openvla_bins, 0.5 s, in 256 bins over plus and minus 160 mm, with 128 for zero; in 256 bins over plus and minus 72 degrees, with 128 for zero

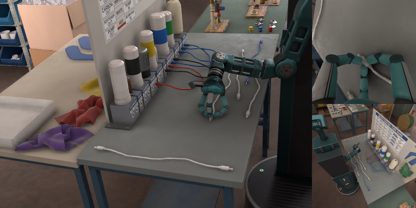R 217 52 1543, -8 100 -5, 32 7 95, 13, tips 0 -13 136, 14 8 137, -13 8 137. Base. Camera 850, -12 -86 -50

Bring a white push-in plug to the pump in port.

125 109 117 128 128 128 0 128 130 126 123 125 124 133 125 124 128 128 128
